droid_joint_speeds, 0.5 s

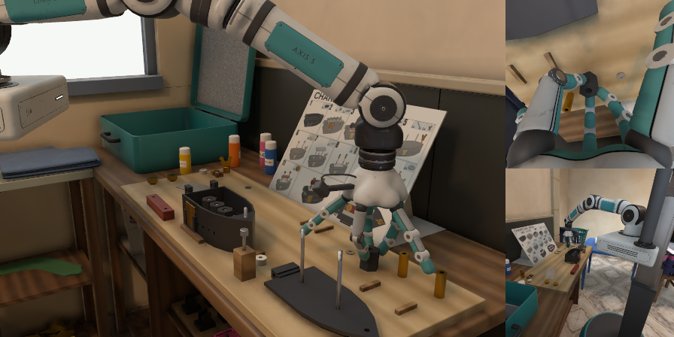R joints 14 74 49 0 57 -59, 752 -174 56, 0 0 -100, 71 71 0, 26, tips 0 -23 146, 113 -36 129, 11 16 149, -12 17 150, -112 -37 129. Torso joints 768. Base. Camera 473 -901 428, 10 95 -29, 99 -10 -1

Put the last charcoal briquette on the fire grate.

[0.00, -0.29, 0.20, 0.00, 0.09, -0.01, 0.93, 0.000, 0.000, 0.000, 0.000, 0.000, 0.000, 0.000, 0.000, 0.000, 0.000, 0.000, 0.000, 0.000, 0.000, 0.000, 0.000, 0.000, 0.000, 0.000]
